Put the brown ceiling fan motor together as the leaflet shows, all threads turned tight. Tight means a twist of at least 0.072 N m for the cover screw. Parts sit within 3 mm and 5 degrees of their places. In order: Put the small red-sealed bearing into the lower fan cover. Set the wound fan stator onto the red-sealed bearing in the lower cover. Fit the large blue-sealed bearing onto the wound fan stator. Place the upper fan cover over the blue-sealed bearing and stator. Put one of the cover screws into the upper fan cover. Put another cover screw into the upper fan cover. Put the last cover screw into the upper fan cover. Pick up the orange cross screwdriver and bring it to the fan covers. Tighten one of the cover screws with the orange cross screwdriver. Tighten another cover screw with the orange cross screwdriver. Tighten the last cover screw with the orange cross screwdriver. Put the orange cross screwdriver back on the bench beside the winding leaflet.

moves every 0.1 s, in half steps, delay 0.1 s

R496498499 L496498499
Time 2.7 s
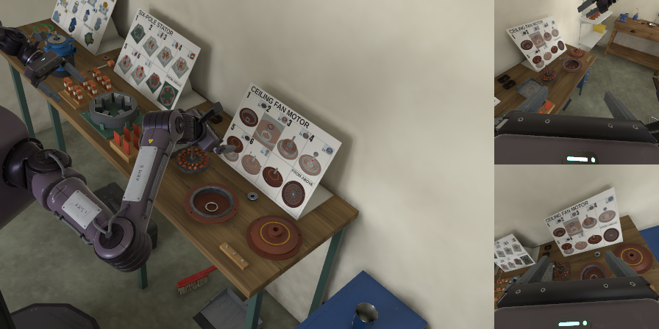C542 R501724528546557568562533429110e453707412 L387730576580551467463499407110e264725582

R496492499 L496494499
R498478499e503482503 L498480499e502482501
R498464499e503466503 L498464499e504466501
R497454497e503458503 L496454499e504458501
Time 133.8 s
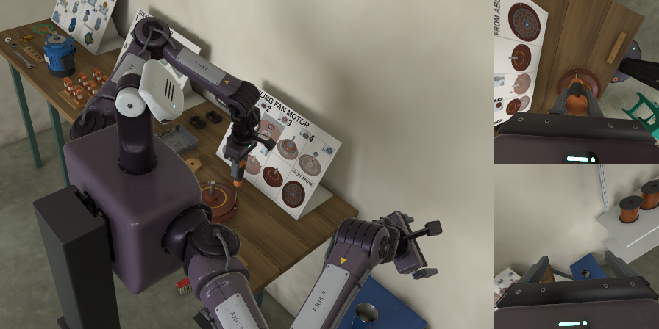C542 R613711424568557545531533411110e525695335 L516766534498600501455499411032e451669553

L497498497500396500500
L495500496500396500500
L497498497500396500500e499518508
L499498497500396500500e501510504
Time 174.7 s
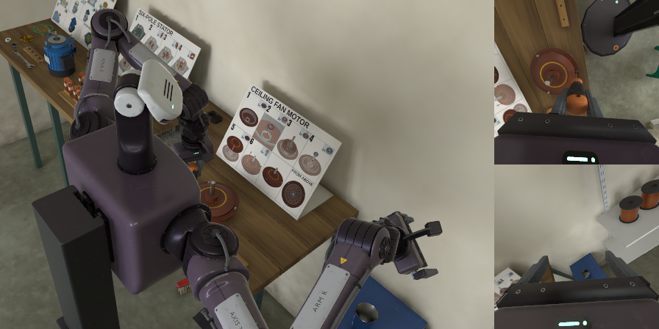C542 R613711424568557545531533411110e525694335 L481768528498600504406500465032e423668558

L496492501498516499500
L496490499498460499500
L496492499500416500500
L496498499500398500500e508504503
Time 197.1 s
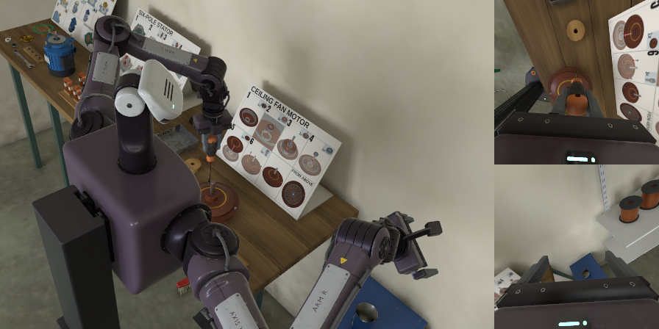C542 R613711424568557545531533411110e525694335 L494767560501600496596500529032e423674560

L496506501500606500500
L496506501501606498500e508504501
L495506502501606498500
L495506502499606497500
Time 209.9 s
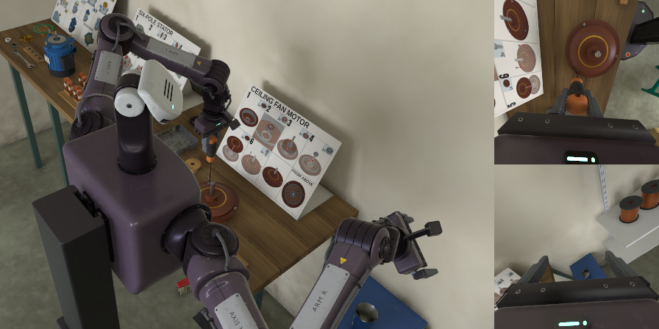C542 R613711424568557545531533411110e525695335 L494768562497600503423500436032e427672559

L496490499499460497500
L495492496501418498500
L495496496500400500500
L497498497500396500500e508502501
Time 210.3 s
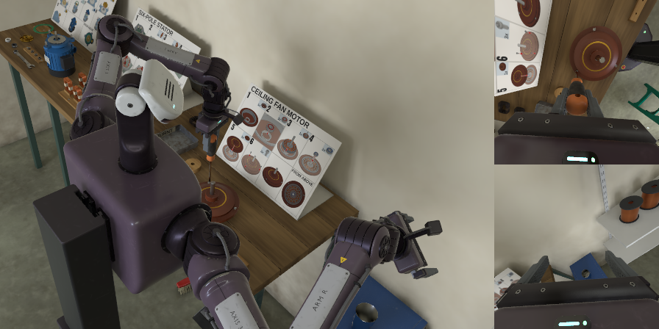C542 R613711424568557545531533411110e525695335 L493767561497600502453500412032e425673560

L499500497500396500500
L499498497500396500500
L499500497500396500500e501512504
L499500497500396500500
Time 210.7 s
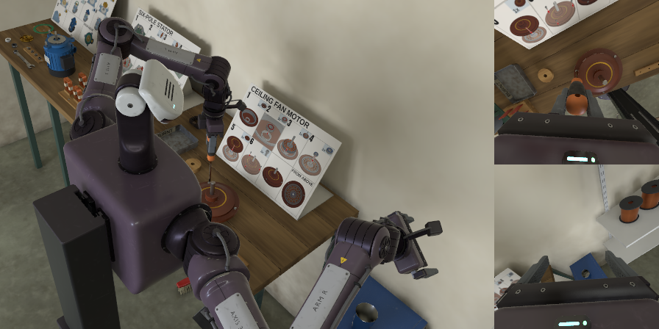C542 R613711424568557545531533411110e525695335 L494767561496600499531500405032e425675561

L499498497500396500500
L499498497500396500500
L498500499500396500500e494512504
L500500500500396500500
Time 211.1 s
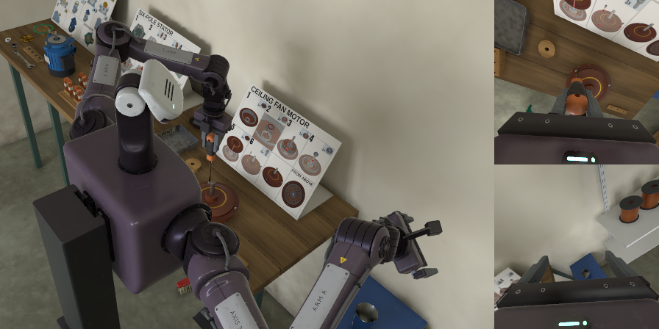C542 R613711424568557545531533411110e525695335 L494767561498600496590500456032e424679562

L500498500500396500500e499494497
L500498500500396500500
L500498500502398501500
L500500500500396500500e497508503
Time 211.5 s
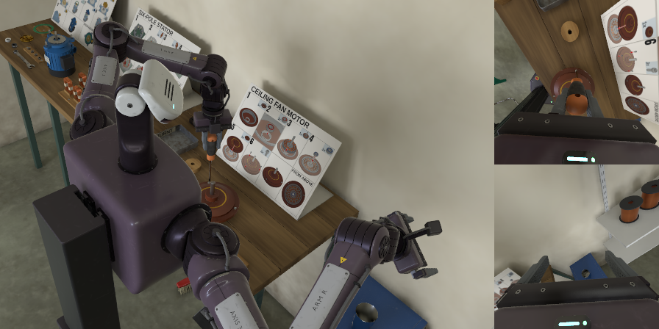C542 R613711424568557545531533411110e525695335 L495767561501600496594500534032e422679562

L499498502500396500500
L497498503500396500500e501496498
L497500501500396500500
L497498501500396500500e502500501
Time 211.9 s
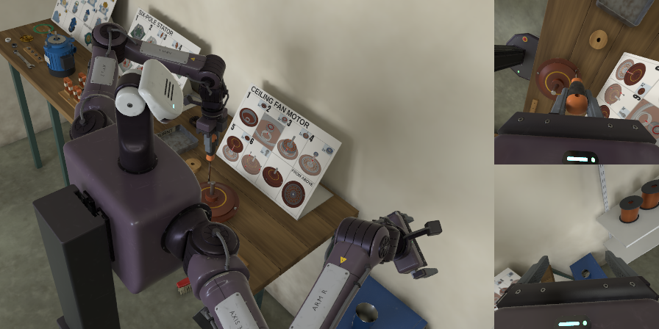C542 R613711424568557545531533411110e525695335 L495767561503600499541500591032e421680562

L497498501500396500500
L497498503500396500500e505490498
L495500502500396500500
L497498501500404500500e508500501
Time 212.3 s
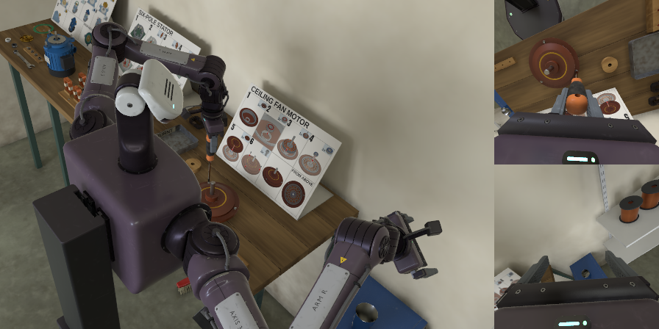C542 R613711424568557545531533411110e525694335 L495767562503600502462500593032e421680562

L496502499500440500500
L496504499
L496508499
L497512501501500498500
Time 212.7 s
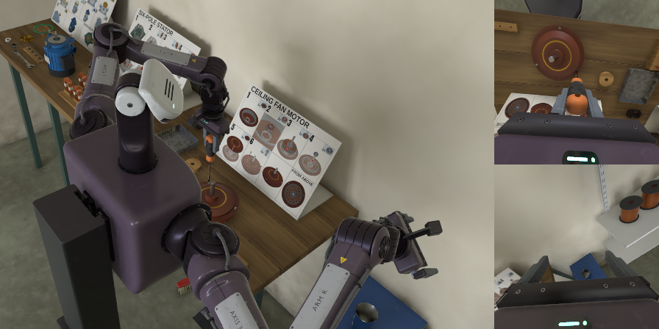C542 R613711424568557545531533411110e525694335 L495767562502600503432499573032e422680562

hold
L496508501
hold
hold
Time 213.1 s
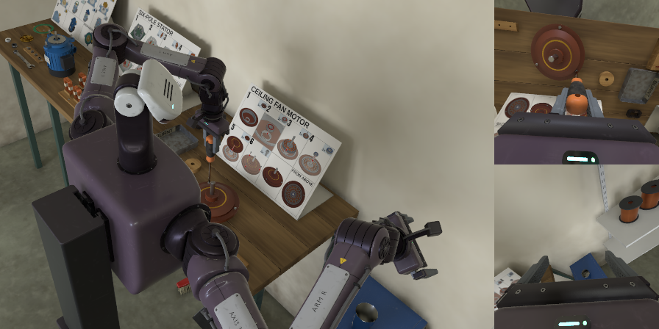C542 R613711424568557545531533411110e525694335 L495768562503600503432500573032e421681562

L498508499500544500500
L499508497500590500500e501492498
L497508497498604499500e501490496
L496508499500604500500e503492497
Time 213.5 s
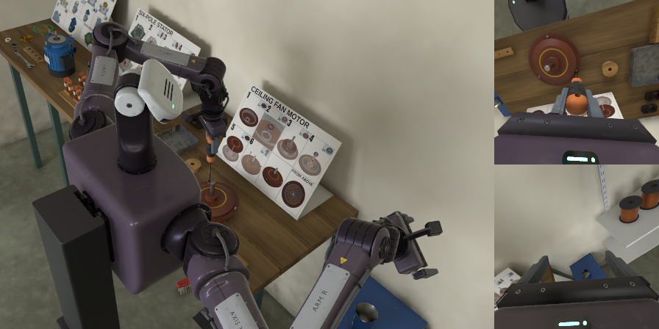C542 R613711424568557545531533411110e525694335 L495768562503600502468500595032e421680562

L497508497500606500500e505492498
L496508499500606500500e505490498
L494508498500606500500e508490496
L494508498500606500500e510490497
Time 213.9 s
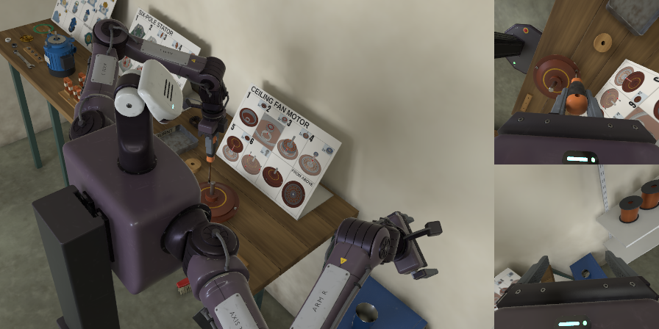C542 R613711424568557545531533411110e525694335 L495768561503600498546500589032e422677561

L494508498500606500500e510488497
L494508500500606500500e512488496
L494508500501606498500e508502501
L494508500501606498500e506504502
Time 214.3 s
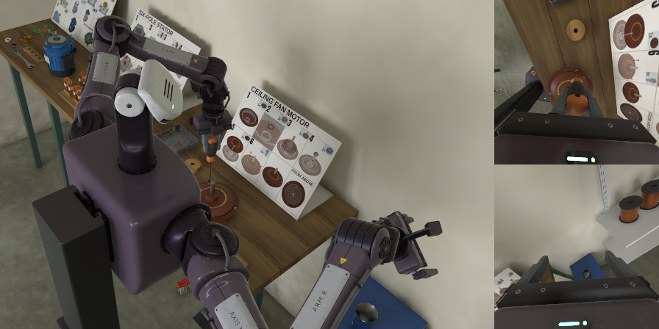C542 R613711424568557545531533411110e525694335 L495768560501600496596500529032e424674560

L493510502501606498500e511496498
L495510502501606498500e512490496
L495510502501606498500e508502501
L495510502501606498500e508504501
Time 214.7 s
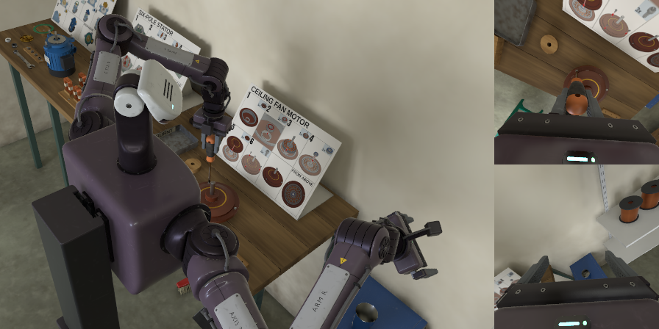C542 R613711424568557545531533411110e525694335 L494768560498600497587500451032e425673560

L495510502501606498500
L497510503499606497500e506500500
L497510503499606497500e503506503
L497510503499606497500
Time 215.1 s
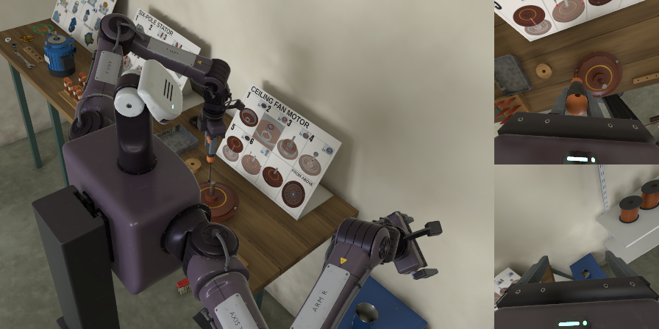C542 R613711424568557545531533411110e525694335 L493768561496600499525500403032e427672559

L497510503499606497500e497504501
L499510504499606497500e497510503
L499510502498606499500
L499508502498598499500e502488494
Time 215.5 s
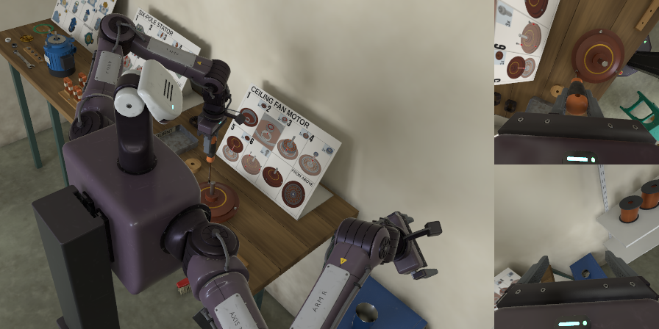C542 R613711424568557545531533411110e525694335 L493768562496600502448500415032e427672559

L497500501499562497500e496482492
L496492499499516497500
L496490499498460499500
L497494497500416500500
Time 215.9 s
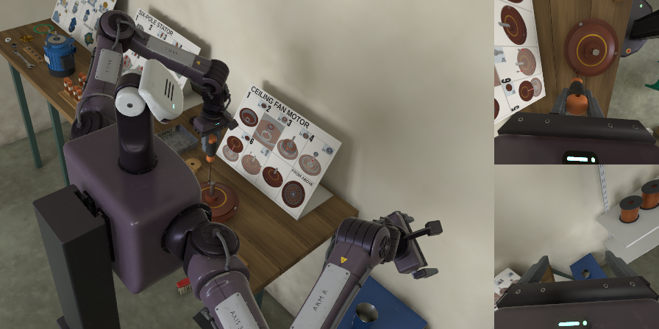C542 R613711424568557545531533411110e525695335 L494767562497600503425500434032e426669558

L497498497500400500500
L497498497501398498500e500514506
L497498497500396500500
L497500497500396500500
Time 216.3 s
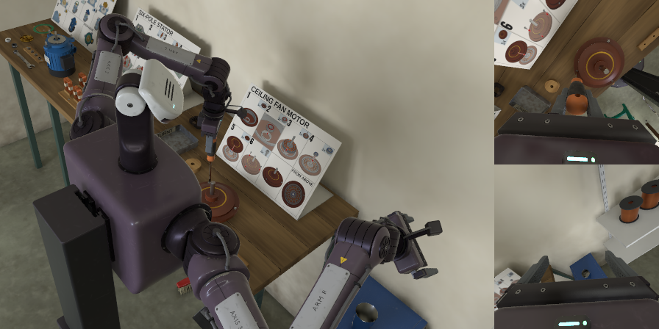C542 R613711424568557545531533411110e525694335 L493767561496600500491500400032e426672559

L499500497500396500500
L499498497500396500500e499512504
L499498497500396500500
L499498497500396500500
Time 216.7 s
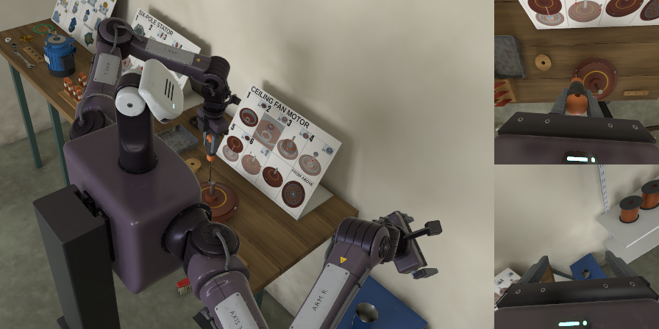C542 R613711424568557545531533411110e525695335 L494767561497600497566500425032e425676561

L499500497500396500500e496514505
L500500500500396500500
L502498501500396500500
L500500500500396500500e497510503
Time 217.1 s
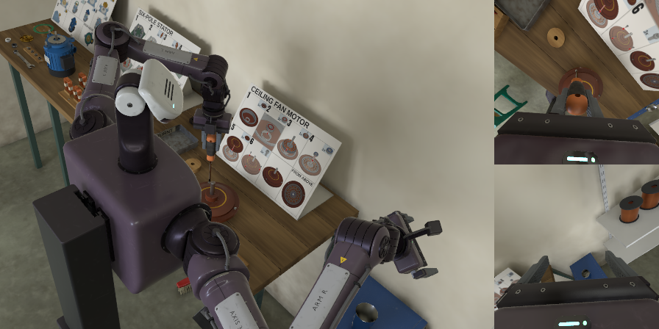C542 R613711424568557545531533411110e525694335 L494767561500600496600500495032e423679562

L500500500500396500500e499492497
L500498500500396500500
L499498502500398500500e500502500
L497500501500398500500
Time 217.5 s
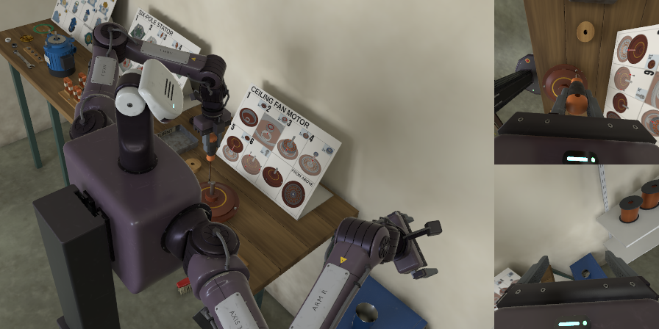C542 R613711424568557545531533411110e525694335 L495767561503600497573500568032e421680562

L499498504500396500500
L497498503500394500500e504498499
L497498503500396500500e505490498
L497498501500396500500
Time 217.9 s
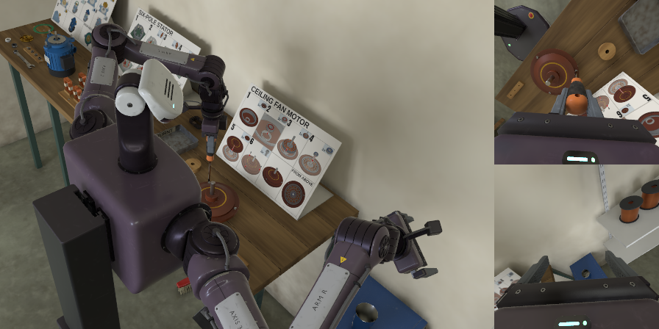C542 R613711424568557545531533411110e525694335 L495767562504600500502500600032e420681562

L496500501500396500500e508502501
L495500502500404500500e508486496
L497500501500440500500
L496504499
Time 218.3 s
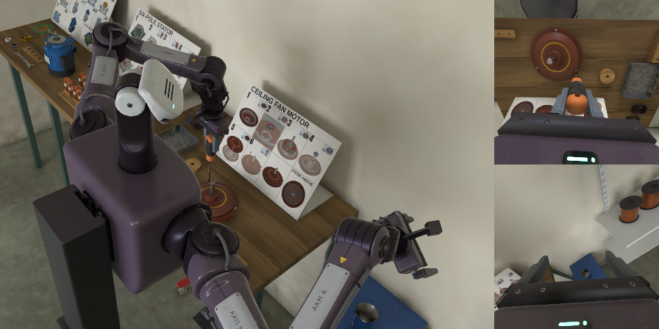C542 R613711424568557545531533411110e525694335 L495767562502600503435499576032e421680562

L496510499
L496512499500500500500
hold
L496510501
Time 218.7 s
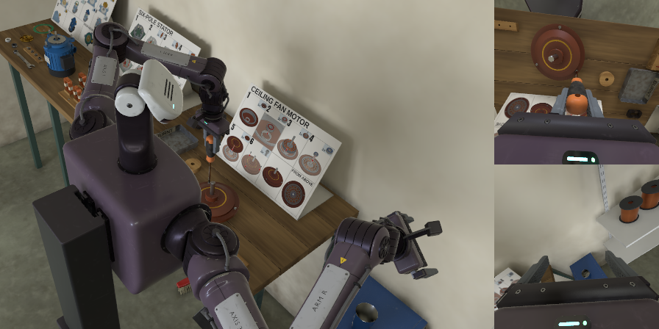C542 R613711424568557545531533411110e525694335 L495768562503600503432499573032e422680562

hold
hold
L496510499500544500500
L496510499500586500500e501494498
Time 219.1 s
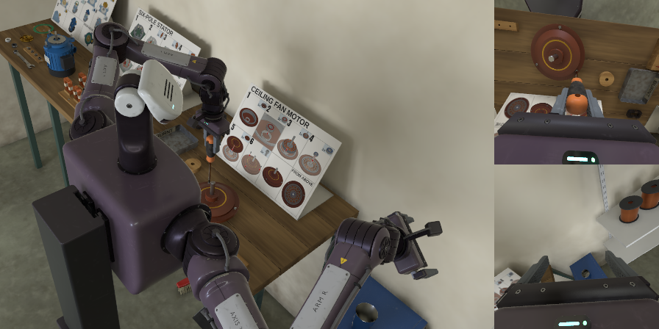C542 R613711424568557545531533411110e525694335 L495768562502600503435499576032e422680562

L496510499498600499500e501490496
L497510497500602500500e503490497
L497510497500602500500e505492498
L496510499500604500500e505492498
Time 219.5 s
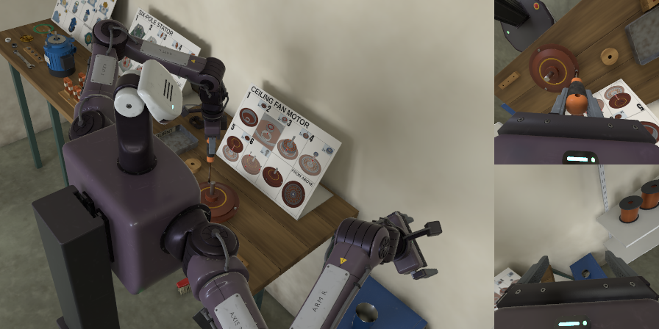C542 R613711424568557545531533411110e525695335 L495768561504600500505500600032e422677561

L494510498500604500500e507492498
L494510498500602500500e510490497
L494510498500602500500e508500501
L494510500500602500500e505510504
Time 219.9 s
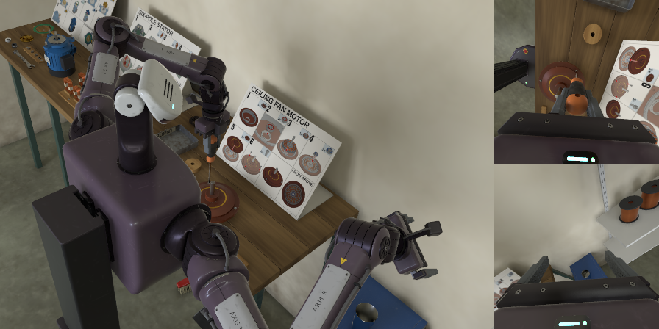C542 R613711424568557545531533411110e525694335 L495768561502600497574500567032e423675560

L494510500501602498500e506500500
L494508500501602498500e510488495
L493508502501602498500e509498499
L493508502501604498500e506506502
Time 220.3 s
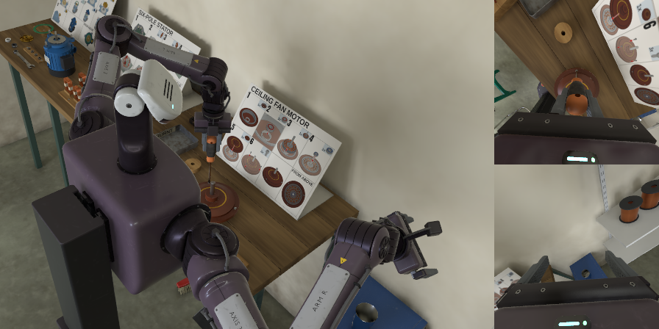C542 R613711424568557545531533411110e525694335 L494768560499600496600500497032e424674560

L493508502501604498500e509500499
L495508502501596498500e510492497
L497508503501560498500e507494498
L497508501
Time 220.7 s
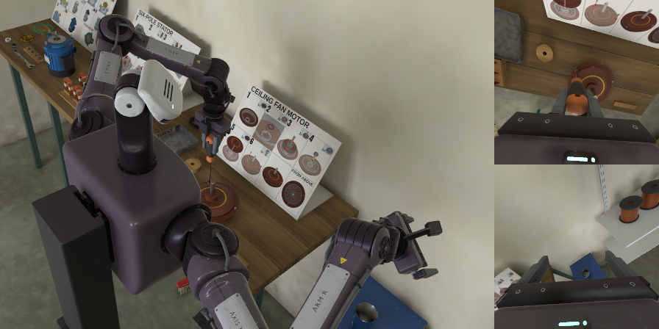C542 R613711424568557545531533411110e525694335 L494768560497600497574500433032e426673560

L497508501501506498500
hold
L497508501501508498500
L497508501501532498500
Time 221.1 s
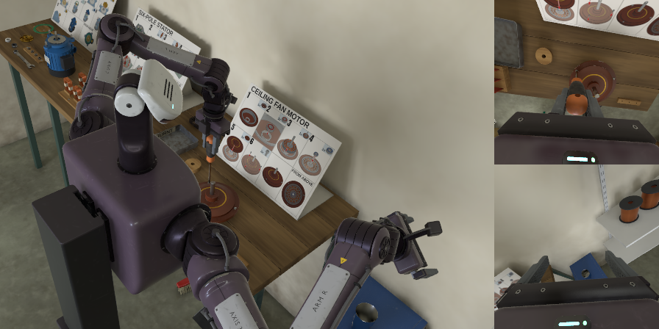C542 R613711424568557545531533411110e525694335 L494768560497600497571500430032e426672559

L497508503501552498500e501512504
L497508501499540497500e498516506
hold
hold
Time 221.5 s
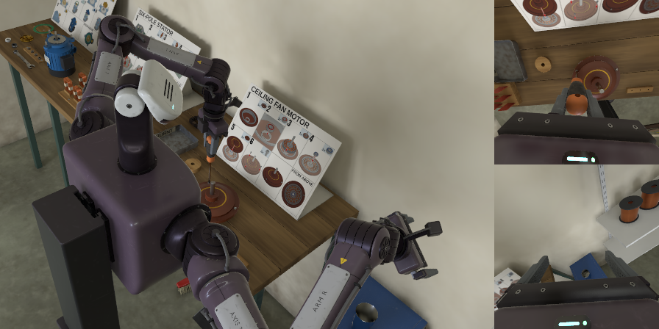C542 R613711424568557545531533411110e525695335 L493768561496600498552500414032e426673560

L497508501501504498500
L498508499501502498500
L498508499501488498500
L497504501501476498500
L496484505499482497500
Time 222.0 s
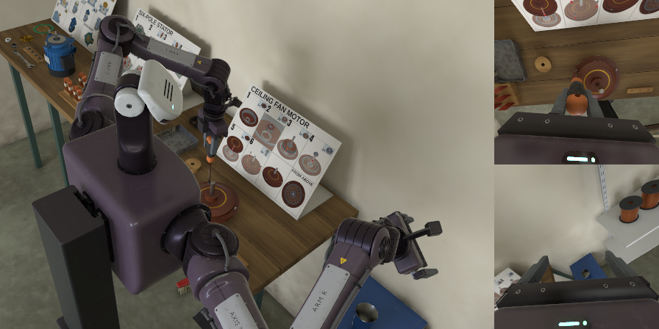C542 R613711424568557545531533411110e525695335 L493768560496600498555501416032e426673560

L490462511501494496500
L468450536507498492500
L448454562508498488500
L437458577509498486500
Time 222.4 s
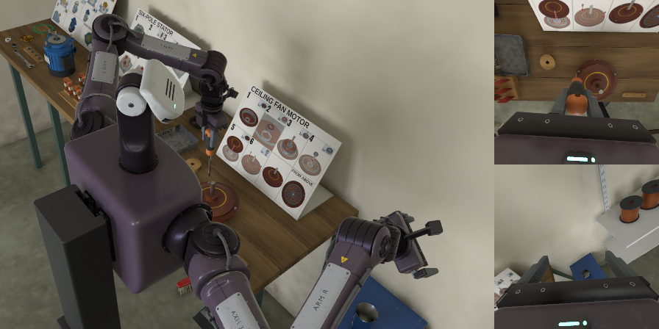C542 R613712424568557545531533411110e525695335 L491762565500600500562500421032e419673560

L437460582512498485500e417518488
L440462581513496488500
L444464574512498489500
L457470557510498491500
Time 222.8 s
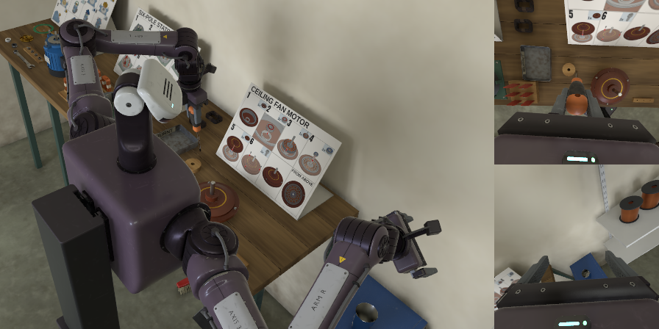C542 R612711424568557545531533411110e525694335 L478753582511599508563499423032e400678557

L469478540507498492500
L483488519
hold
hold
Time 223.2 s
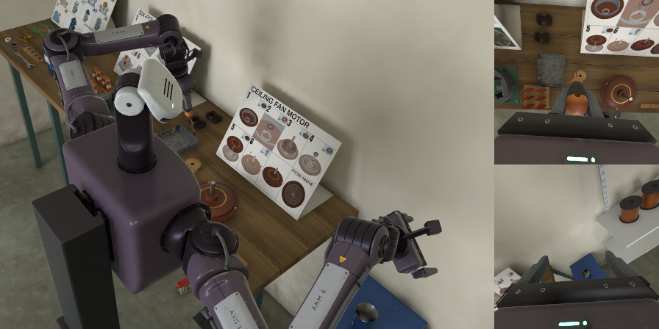C542 R613711425568557545531533411110e525694335 L471748592517598513564499423032e392683555

hold
hold
hold
L496498499
B500505500
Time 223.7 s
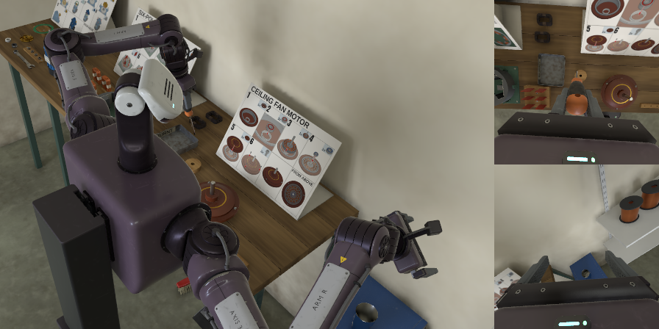C542 R613711424568557545531533411110e525694335 L471748592516598513564500423032e392683555

B500511500
B500517500
B500522500
B500527500
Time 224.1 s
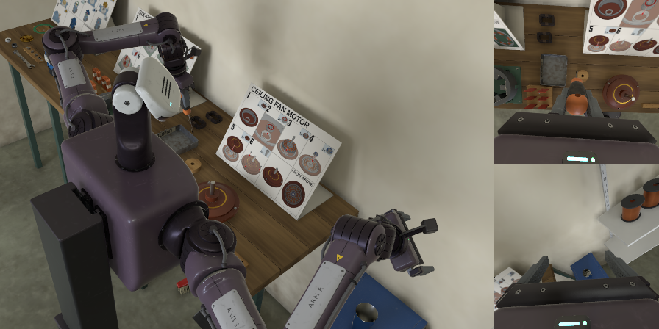C542 R611712427568557545531534411110e522694338 L469748594516598513564500423032e389683559

B500533500
B500538500
B500542500
B499545500
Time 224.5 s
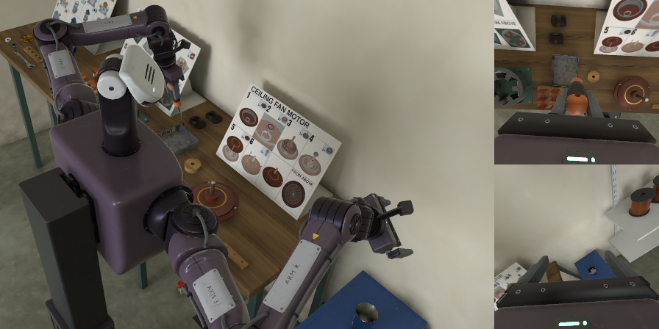C542 R601711438568557545531533411110e513694349 L459748606516598513564500423032e380683570

B499549500
B500553500
B500557500
B500560501
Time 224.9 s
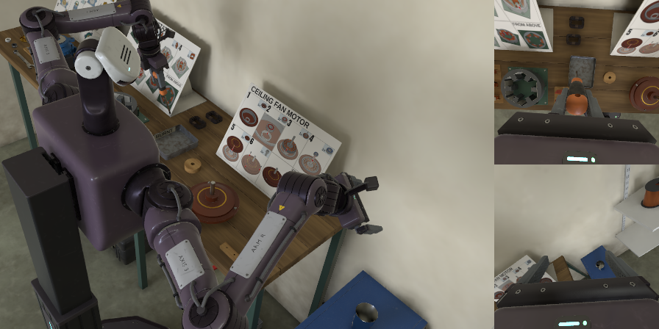C542 R587711455568557545531533411110e499694365 L445748622516598513564500423032e366683586

B500562501
B500563500
B499564500
B499566500
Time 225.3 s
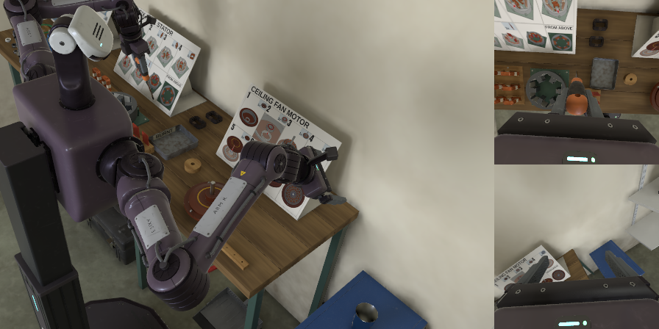C542 R569711476568557545531533411110e481694386 L427748644516598513564499423032e348683607

B500566500
B500566500
B500566500
B500565500
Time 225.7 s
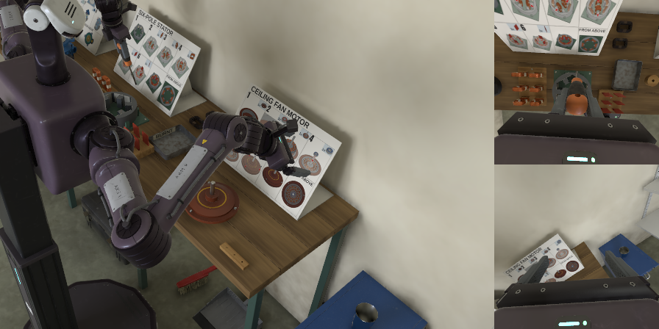C542 R549711498568557545531533411110e462694409 L407748666516598513564499423032e329683629

B500563500
B499561500
B499558500
B500555501
